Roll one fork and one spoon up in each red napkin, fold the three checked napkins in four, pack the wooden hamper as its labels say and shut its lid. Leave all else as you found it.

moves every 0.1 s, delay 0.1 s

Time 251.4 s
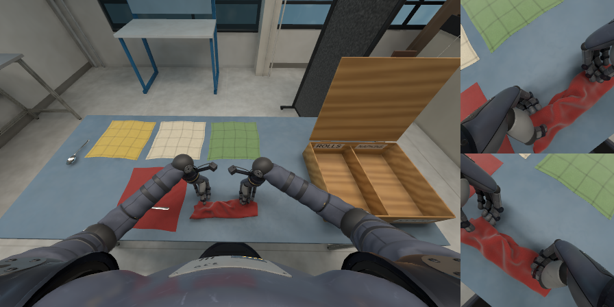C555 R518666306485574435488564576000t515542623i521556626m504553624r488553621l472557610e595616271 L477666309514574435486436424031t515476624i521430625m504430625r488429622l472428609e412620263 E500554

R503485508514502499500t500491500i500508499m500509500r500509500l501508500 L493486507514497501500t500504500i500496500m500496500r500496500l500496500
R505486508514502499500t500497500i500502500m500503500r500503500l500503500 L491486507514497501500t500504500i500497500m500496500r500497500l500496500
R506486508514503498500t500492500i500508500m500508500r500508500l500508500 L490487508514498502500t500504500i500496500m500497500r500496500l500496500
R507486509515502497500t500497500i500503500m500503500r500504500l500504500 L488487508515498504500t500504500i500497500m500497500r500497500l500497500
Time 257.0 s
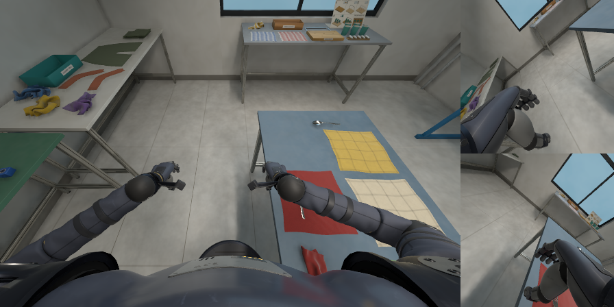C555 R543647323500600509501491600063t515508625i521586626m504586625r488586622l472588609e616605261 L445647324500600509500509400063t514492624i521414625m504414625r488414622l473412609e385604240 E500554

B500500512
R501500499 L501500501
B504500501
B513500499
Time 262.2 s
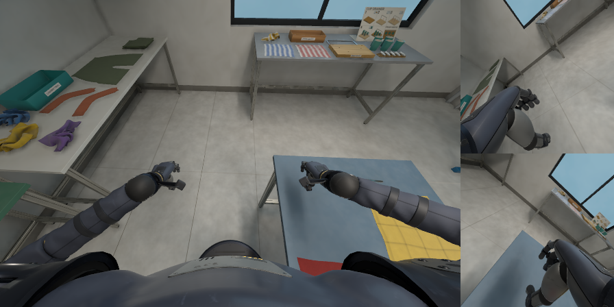C555 R584649324500600506504494600038t515510617i515582614m506544574r490540566l479539559e639573244 L446647324500600509499509400063t514492624i521414625m504414625r488414622l473412609e385604241 E500554

R549506505499501500500t500504497i501493495
R549506505499501500500t500504499
R549507505499501500500t501505499i501495500
R548508506499501500500t501504500i501495501
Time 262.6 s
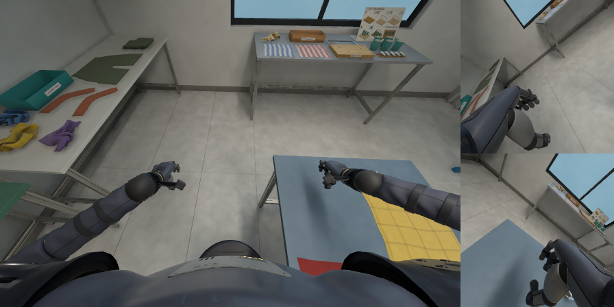C555 R607652326500600504506496600027t516518607i516575607m506544574r490540566l479539559e641562242 L446647324500600509499509400063t514492624i521414625m504414625r488414622l473412609e385604241 E500554

R548507507499501500500t501503500i501495500
R547507507499501500500t500502500i500495500
R546508506499501500500t500505500i500495500
R544509506499501499500t500502499i501496499m500500499r500500499
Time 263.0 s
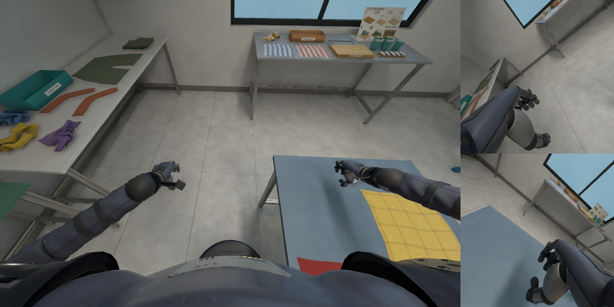C555 R628655329499600502507498600019t517522606i517569608m506544574r490540566l479539559e642560241 L446647324500600509499509400063t514492624i521414625m504414625r488414622l473412609e385604241 E500554

R543509506499501499500t501508497i502490496m500500497r500500497l500500498
R540509506499501500500t501503500i500498500m500500501r500499500l500499500
R539509506t500502501m500500501r500500501l500500501
R536512506t500500501i500500501r500500501l500500501
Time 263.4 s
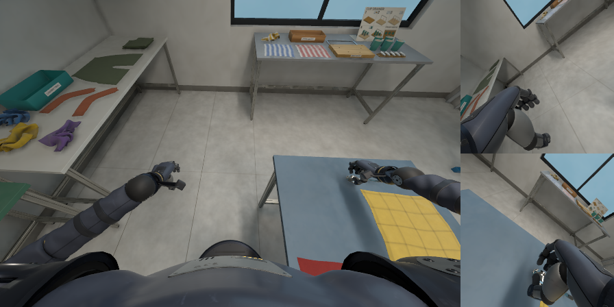C555 R644659331500600501509500600009t517528605i519561605m506544572r490540565l479539558e641563244 L446647324500600509499509400063t514492624i521414625m504414625r488414622l473412609e385604241 E500554

R534514507t500504498i501494498m500500497r500500497l501500498
R531515507t500501500i499501500m500500501r500501500l501500500
R528515506i499503501m500500501r500500501l500500501e490525514
R525514505m500500502
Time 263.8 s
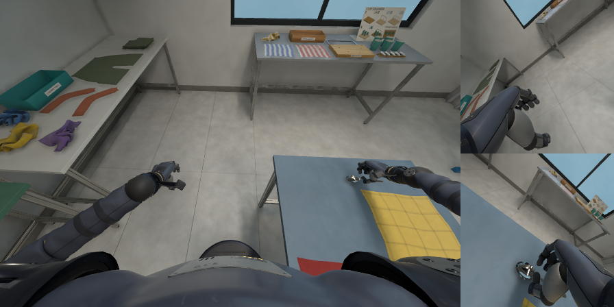C555 R660664334499600500509500600006t517531605i519560606m506544572r490540564l479539558e638573248 L446647324500600509499509400063t514492624i521414625m504414625r488414622l473412609e385604241 E500554

R521512505
R512508502
R505502501
R501500500
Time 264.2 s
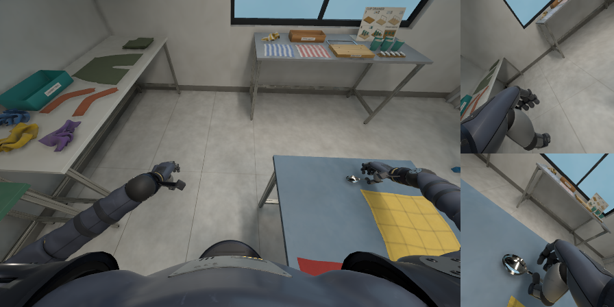C555 R669670336499600500509500600009t517530606i518564608m506544574r490540566l478539560e634582254 L446647324500600509499509400063t514492624i521414625m504414625r488414622l473412609e385604241 E500554

hold
hold
R500503499
R499508499
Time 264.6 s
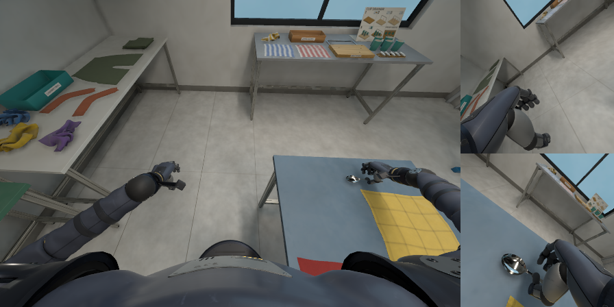C555 R670670336500600500509500600009t517530606i518564608m506543574r490540566l478539560e634582254 L446647324500600509499509400063t514492624i521414625m504414625r488414622l473412609e385604241 E500554

R498511499
R498512499
R498511500
R499510500
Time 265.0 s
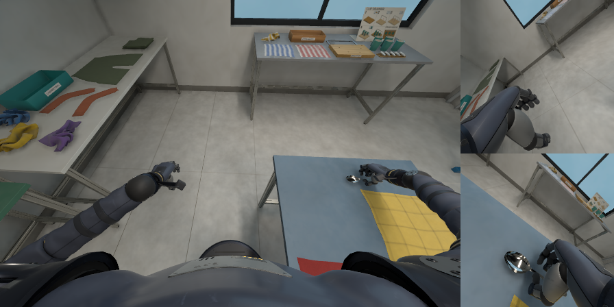C555 R669674335500600500509500600009t517530606i518564608m506543574r490540566l478539560e632586255 L446647324500600509499509400063t514492624i521414625m504414625r488414622l473412609e385604241 E500554

R499506500
hold
hold
Rt500503500i500497500
Rt500505500i500495500
